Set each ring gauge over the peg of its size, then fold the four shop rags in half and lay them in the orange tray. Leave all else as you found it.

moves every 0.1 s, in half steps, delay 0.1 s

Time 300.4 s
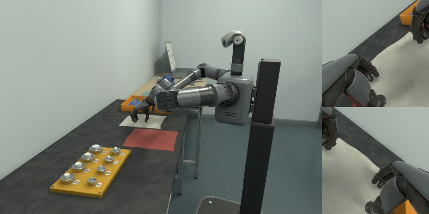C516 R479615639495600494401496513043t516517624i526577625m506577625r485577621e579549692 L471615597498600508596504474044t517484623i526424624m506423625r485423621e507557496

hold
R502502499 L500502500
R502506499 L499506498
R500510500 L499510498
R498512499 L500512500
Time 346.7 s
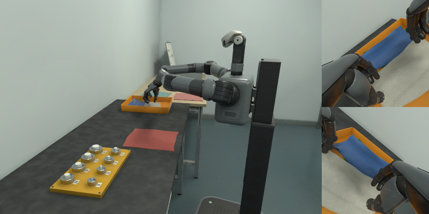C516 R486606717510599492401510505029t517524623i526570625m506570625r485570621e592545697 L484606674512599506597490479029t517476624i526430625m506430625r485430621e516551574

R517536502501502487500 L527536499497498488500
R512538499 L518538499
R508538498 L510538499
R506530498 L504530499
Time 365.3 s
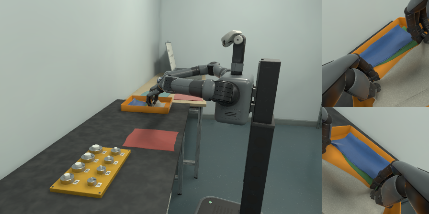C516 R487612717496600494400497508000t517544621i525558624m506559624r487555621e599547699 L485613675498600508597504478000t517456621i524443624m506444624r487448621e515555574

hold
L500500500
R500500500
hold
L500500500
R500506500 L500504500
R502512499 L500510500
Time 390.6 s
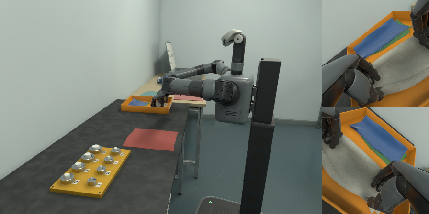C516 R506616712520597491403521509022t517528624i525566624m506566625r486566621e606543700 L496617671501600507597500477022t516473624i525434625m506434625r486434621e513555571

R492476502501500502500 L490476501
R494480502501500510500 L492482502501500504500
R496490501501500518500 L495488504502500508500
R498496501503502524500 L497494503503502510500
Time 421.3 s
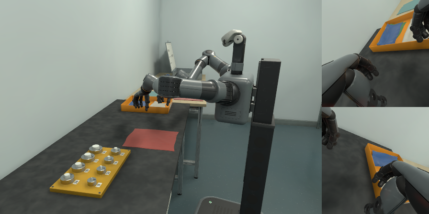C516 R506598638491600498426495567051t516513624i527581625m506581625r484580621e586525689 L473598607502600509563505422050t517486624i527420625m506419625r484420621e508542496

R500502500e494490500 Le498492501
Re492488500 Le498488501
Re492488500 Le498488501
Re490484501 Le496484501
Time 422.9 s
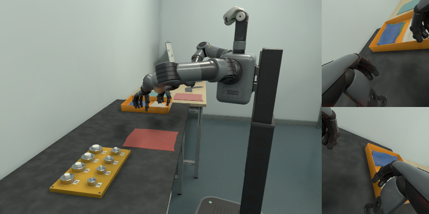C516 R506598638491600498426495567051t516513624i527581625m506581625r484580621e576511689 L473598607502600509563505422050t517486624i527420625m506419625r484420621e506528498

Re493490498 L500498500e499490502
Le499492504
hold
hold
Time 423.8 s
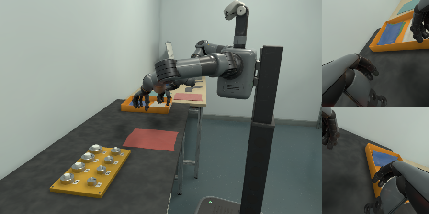C516 R506598638491600498426495567051t516513624i527581625m506581625r484580621e574509688 L473598607502600509563505422050t517486624i527420625m506419625r484420621e506526499

B498500522
B497500537
R500498494 L498498494 B496500549
B495500559
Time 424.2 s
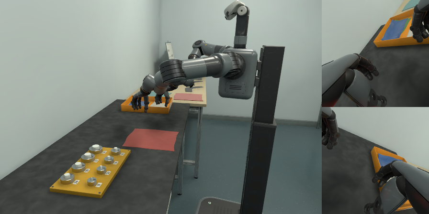C516 R502598630491600497421495562051t516513624i527581625m506581625r484580621e569509686 L472598597502600509568505427050t517486624i527420625m506419625r484420621e511526492

R499498496 B495500566
L501500498 B494500571
R500500500 L502500499 B494500575
B493499578
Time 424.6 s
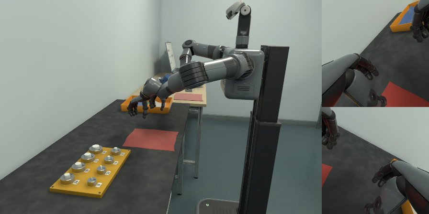C516 R494598605492600496411495545051t516513624i527581625m506581625r484580621e549509674 L471598566500600509582505442050t517486624i527420625m506419625r484420621e530526473

B494499575
B494500571
B495500563
B495500555
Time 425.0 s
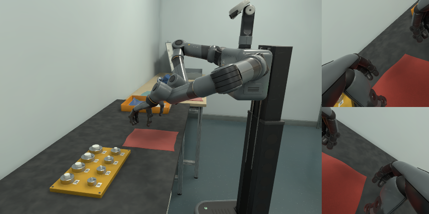C516 R492598576493600494403495524051t516513624i527581625m506581625r484580621e530509656 L479598534498600509592505462050t517486624i527420625m506420625r484420621e556526456

B496500545
B497500532
R501500502 L499500502 B498500519
R499500504 B497500507
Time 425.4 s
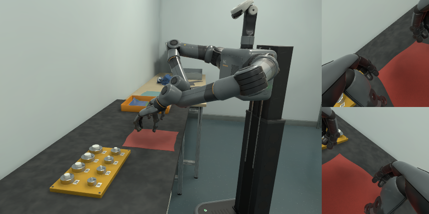C516 R494598560494600494401495511051t516513624i527581625m506581625r484580621e520509641 L486598516497600509596505474050t517486624i527420625m506420625r484420621e576526448

R498500507 L497500505 B488500500
B472500499
L507494504 B459500500
B456500501
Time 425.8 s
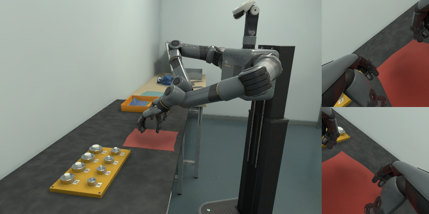C516 R500599562495600494401496511051t516513624i527581625m506581625r484580621e526509643 L491599518498600508596504474050t517486624i527420625m506419625r484420621e581526449

B461500501
B474500501
hold
hold
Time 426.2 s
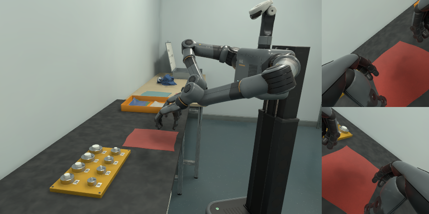C516 R518596566493600493401494511051t516513624i527581625m506581625r484580621e541509647 L509596522496600508596506474050t517486624i527420625m506420625r484420621e597526453

hold
hold
hold
hold
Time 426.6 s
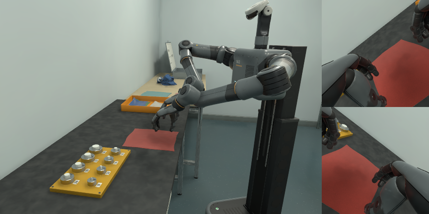C516 R515598565494600493401495511051t516513624i527581625m506581625r484580621e541509647 L506598521497600508596505474050t517486624i527420625m506420625r484420621e597526453

hold
hold
R499512498t500501500i500499500 L499512498i500501500m500501500
R506520498t501506500i500497500m500498500r500498500 L508520500t500498500i500502500m500502500r500502500
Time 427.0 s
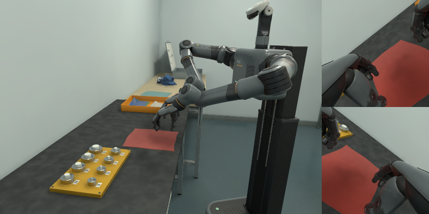C516 R515598565494600493401495511051t516513624i527581625m506581625r484580621e541509647 L506598521497600508596505474050t517486624i527420625m506420625r484420621e597526453

R510530497t500502500i500499500m500499500 L513530501t500496500m500501500
R509540495t501508499i500496500m500497500r500497500 L510538499500498500500t500498500i500502500m500502500
R507544494t500500499i500498500 L510546497t500496500i500502500r500502500
R505546495t500503500i500497500m500499500r500498500e493526481 L508546498500498500500t500492499i500505500m500504500r500502500
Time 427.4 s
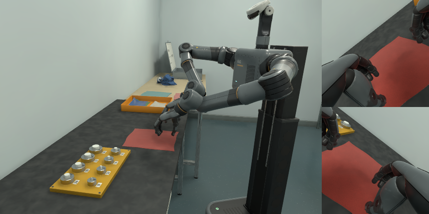C516 R517607564494600494401495511041t517519623i526577625m506578625r485577621e539515644 L509607521497600508597505475045t517483624i526423625m506422625r485422621e598532453

R505544496t500507499i500495499m500497499e494526485 L508542500t500499500i500501500m500501500
R506544498t500499501i500499500m500498500e494528487 L508542500m500501500
R502540501t500497500e494526487 L504542499i500499500
R502538499 L500538500
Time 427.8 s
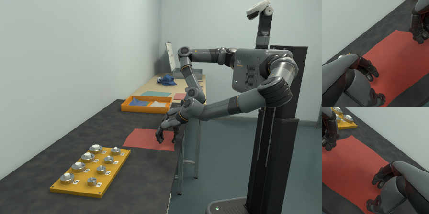C516 R518615564494600494401495511037t517521623i526574624m506576624r485576621e538519641 L510615521497600508597505475041t517481624i526424625m506423625r485423621e599537454

R500530500 L500530500
R500520500 L500520500
R501510502 L502510501
R501510502
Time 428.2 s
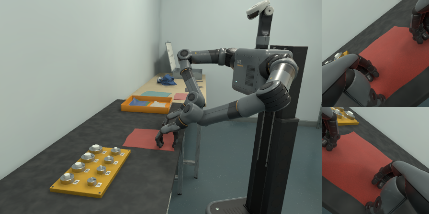C516 R518620564494600493401495511041t517518623i526575625m506576625r485576621e538523640 L510620521497600508597505475042t517482624i526424625m506423625r485423621e599541455

Rt500499501
Lt501502500
R499510502501500502500t500501501i500498500m500498500r500498500 Lt501500500i500502500m500502500r500502500
R499510502501500504500t501503500m500499500r501493500 L498510499501500502500t501496500m500501500r501506500
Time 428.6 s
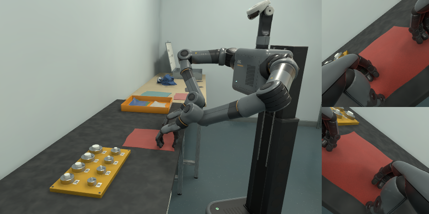C516 R518620564494600493401495511041t516518623i526575625m506576625r485576621e538523640 L511620521497600508597505475041t516481623i526424625m506423625r485424621e599541455

R497512503502500506500t500502500i500498500m500498500r500498500 L496510499502500506500t500498500i500502500m500502500r500502500
R492512502502500506500t501504500i500498500r500495500 L494510500t501497500i500502500r500505500
R490512503t501511498i500494499m500497499r500497500 L492512500t501489498i500506499m500503499
R488514503t501500500i500497500m500496500r500498500 L490512501t501499500i500504500m500505500r500502500
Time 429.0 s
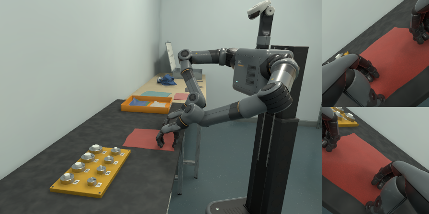C516 R518619564492599493401492510038t516518624i526573625m506574624r485571621e538524639 L510620521494599509597508475039t516482624i526427625m506426625r485428621e599542455

R487514506t501508499i500497500m500498500r500497500 L489512499t501492499m500502500r500503500
R485514506t501500500r500499500 L487512499t501499500r500502500
R487514504i500496500m500496500r500497500 Lt500498500i500504500m500505500r500504500
R485514504 L489512499t500498500m500505500
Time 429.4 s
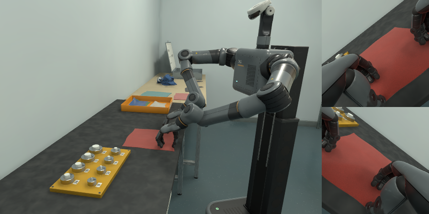C516 R517620564492599493401493510038t516516623i526569625m506571624r485568621e538524640 L510620521495599509597507475039t516485624i526430625m506428624r486432621e599542455

R487514504t501502500i500496500m500495500r500496500 L489512499i500505500r500504500
R487514506t501505500i500499500m500501500r500496500 L489512499t501494500i500501500m500500499r500504500
R487514506t501513499i500496499m500499499r500496500 L489512499t501485499i500504499m500501500
Rt500504500i500499500m500498500r500499500 Lt500496500i500501500m500502500r500500501
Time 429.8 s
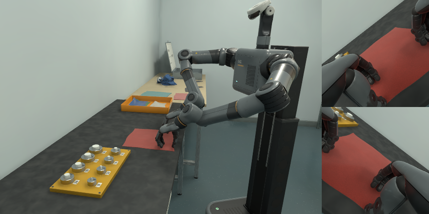C516 R516619564492599493401493510038t516512623i525565625m506567624r486564621e538524640 L509620522495599509597507475038t516488624i525435625m506433624r486436621e598542456

Rt501512499i500497499r500497500 Lt501489499i500503499m500501500r500502500
Rt502522497i499493498m500496499 Lt501478497i499508498m500504499r500503500
Rt503532494i499487496m500494498 Lt500491499i500501500m500500501r500501500
Rt501507500i500501501m500499500r500501500 Lt501482498i500503500m500503500r500502500
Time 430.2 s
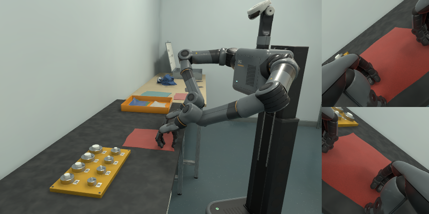C516 R516620564492599493401493510029t517516623i525560623m506564624r486561621e538524640 L509620522495600509597507475029t517483623i525441623m506436624r486439621e598542456

Rt501511498i500499500m500497500r500496500 Lt500498501i500495502m500500501r500497500
Rt499494503i501508503m500503502r500499500 Lt501487498i500502499m500502499r500503500
Rt500504500i500499500m500500501r500497500 Lt500497500i500496501m500499500r500498500
Rt501513497i500494498m500497499r500498500 Lt501486498i500505499m500503499r500503500
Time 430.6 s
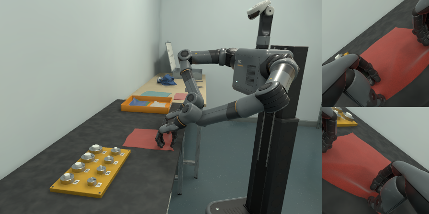C516 R515620564491599493401492511015t518529622i525560624m506562624r486559621e538524640 L508620522495599509597507475028t516482624i525440624m506437624r486439621e598542456

Rt501516496i499490497m500494498r500497500 Lt502477495i499509497m500505498r500504500
Rt501511498i500494499m500496499 Lt500496500i500497500m500499500r500502500
Rt500503500i500499501r500497500 Lt501489499i500501500m500501500r500501500
Rt500499501i500500501 Lt501485497i500504499m500503500r500502500
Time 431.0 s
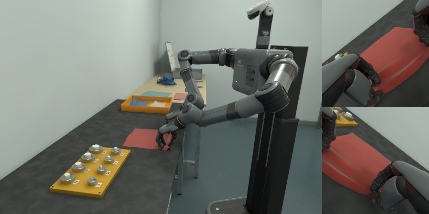C516 R515620564491599493401492511001t518538621i524554623m506558623r487556621e538524640 L508620522495599509597507475018t517474623i525440623m506438623r486441621e598542456

Rt500498501r500497500 Lt500496500i500500501m500500501r500499500
Rt499497502i500500501m500500501 Lt501491498i500502500m500501500r500503500
Rt499495502i500501501r500498500 Lt500494499i500501500m500502500r500503500
Lt500496500i500502500m500502500
